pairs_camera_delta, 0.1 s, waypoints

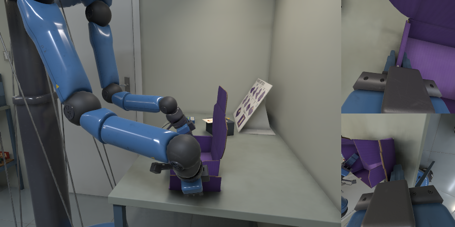R 72 220 681, 19 61 77, 5 77 -63, 0. L 109 144 1020, 53 80 28, -1 34 -94, 19. Base. Camera 412, 0 -97 -24

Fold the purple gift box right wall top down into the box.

R: position x=+2 y=-42 z=+10 rotation rx=+0.4 ry=-0.8 rz=+0.6 | L: position x=+1 y=+4 z=+3 rotation rx=+0.9 ry=-0.3 rz=-0.8 grip=-1 | base forward=+0 left=+0 turn_left=+0.0
